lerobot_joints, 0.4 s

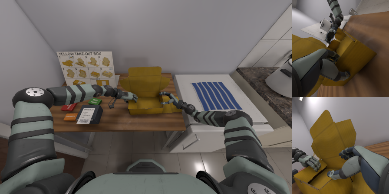R joints 75 38 40 70 -65 -16 -11, 548 -111 82, -6 99 -13, 96 9 26, 59, tips 16 5 105, 17 77 106, 4 77 105, -8 80 102. L joints 102 37 47 87 5 -25 -109, 546 104 46, 17 -17 -97, -11 97 -19, 39, tips 12 -15 104, 17 -66 105, 3 -66 105, -11 -64 102. Torso joints 756. Base. Head 0 52. Camera 129 1 633, 62 0 -78, 0 -100 0
{"right_j1.pos": 74.6, "right_j2.pos": 38.1, "right_j3.pos": 40.0, "right_j4.pos": 70.1, "right_j5.pos": -64.8, "right_j6.pos": -16.4, "right_j7.pos": -10.6, "right_grip.pos": 74, "right_thumb_x.pos": 15.8, "right_thumb_y.pos": 5.1, "right_thumb_z.pos": 104.8, "right_index_x.pos": 17.4, "right_index_y.pos": 77.1, "right_index_z.pos": 105.6, "right_middle_x.pos": 3.7, "right_middle_y.pos": 77.1, "right_middle_z.pos": 105.2, "right_ring_x.pos": -7.5, "right_ring_y.pos": 80.3, "right_ring_z.pos": 101.9, "left_j1.pos": 101.6, "left_j2.pos": 36.6, "left_j3.pos": 46.8, "left_j4.pos": 87.2, "left_j5.pos": 4.7, "left_j6.pos": -24.9, "left_j7.pos": -108.7, "left_grip.pos": 48, "left_thumb_x.pos": 12.5, "left_thumb_y.pos": -14.9, "left_thumb_z.pos": 104.4, "left_index_x.pos": 17.3, "left_index_y.pos": -66.5, "left_index_z.pos": 105.2, "left_middle_x.pos": 3.2, "left_middle_y.pos": -66.4, "left_middle_z.pos": 104.8, "left_ring_x.pos": -10.5, "left_ring_y.pos": -64.3, "left_ring_z.pos": 102.2, "t1.pos": 756.3, "forward.pos": 0.0, "left.pos": 0.0, "turn_left.pos": 0.0, "pan.pos": 0.0, "tilt.pos": 51.6}

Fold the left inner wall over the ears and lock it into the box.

{"right_j1.pos": 74.1, "right_j2.pos": 37.9, "right_j3.pos": 40.1, "right_j4.pos": 69.7, "right_j5.pos": -64.3, "right_j6.pos": -16.5, "right_j7.pos": -10.1, "right_grip.pos": 77, "right_thumb_x.pos": 12.3, "right_thumb_y.pos": 1.8, "right_thumb_z.pos": 104.9, "right_index_x.pos": 17.3, "right_index_y.pos": 76.6, "right_index_z.pos": 105.6, "right_middle_x.pos": 3.5, "right_middle_y.pos": 77.3, "right_middle_z.pos": 105.2, "right_ring_x.pos": -10.9, "right_ring_y.pos": 78.5, "right_ring_z.pos": 102.3, "left_j1.pos": 104.2, "left_j2.pos": 31.0, "left_j3.pos": 44.1, "left_j4.pos": 85.1, "left_j5.pos": 10.6, "left_j6.pos": -25.0, "left_j7.pos": -107.1, "left_grip.pos": 29, "left_thumb_x.pos": 13.5, "left_thumb_y.pos": -25.3, "left_thumb_z.pos": 102.9, "left_index_x.pos": 17.2, "left_index_y.pos": -59.0, "left_index_z.pos": 104.6, "left_middle_x.pos": 3.2, "left_middle_y.pos": -61.0, "left_middle_z.pos": 104.7, "left_ring_x.pos": -10.6, "left_ring_y.pos": -60.3, "left_ring_z.pos": 102.3, "t1.pos": 755.9, "forward.pos": 0.0, "left.pos": 0.0, "turn_left.pos": 0.0, "pan.pos": -0.1, "tilt.pos": 51.4}
